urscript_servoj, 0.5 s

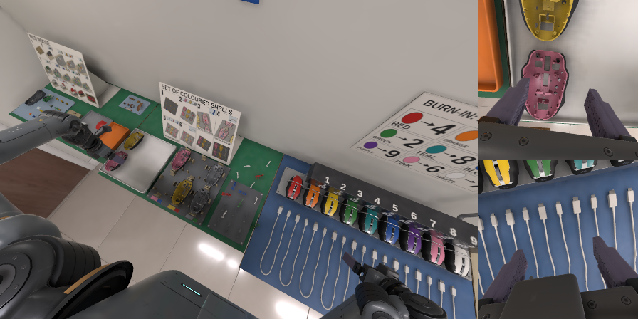R joints -16 -8 28 139 38 -106 -64, 296 -403 147, 34 0 -94, 0 -100 0, 94. L joints 76 90 -115 69 -53 13 -113, 257 732 65, 0 -1 -100, -11 -99 1, 77. Torso joints 504. Base. Head 25 66. Camera 214 25 794, 37 17 -91, 42 -91 0
servoj([-0.2789, -0.1450, 0.4839, 2.4174, 0.6665, -1.8559, -1.1255]) # right
rq_move(0) # right
servoj([1.3276, 1.5703, -2.0010, 1.2002, -0.9330, 0.2337, -1.9713]) # left
rq_move(45) # left
set_torso([0.504])
set_base([0.000, 0.000, 0.0000])
set_head([0.4356, 1.1504])

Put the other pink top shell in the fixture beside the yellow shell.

servoj([1.2977, 1.5481, -2.0132, 1.1123, -0.9068, 0.2890, -2.0127]) # left
set_base([0.000, 0.000, 0.0001])
set_head([0.4336, 1.1506])
